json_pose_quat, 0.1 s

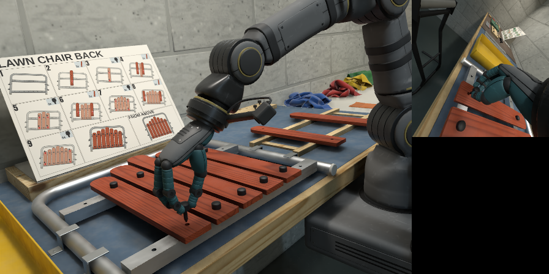R 185 472 74, 0 3 -100, 25 97 3, 8, tips 13 29 104, 20 49 105, 5 49 105. Base. Camera -164 724 289, 73 -63 -27, -67 -73 -10
{"arm": {"position": [0.185, 0.472, 0.074], "rotation": [0.000, 0.128, 0.992, 0.016], "gripper": 0.008, "thumb": [0.013, 0.029, 0.104], "index": [0.020, 0.049, 0.105], "middle": [0.005, 0.049, 0.105]}, "base": [0.000, 0.000, 0.000]}

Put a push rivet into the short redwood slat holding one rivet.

{"arm": {"position": [0.185, 0.472, 0.066], "gripper": 0.000, "thumb": [0.014, 0.039, 0.101], "index": [0.019, 0.044, 0.104], "middle": [0.005, 0.044, 0.103]}}
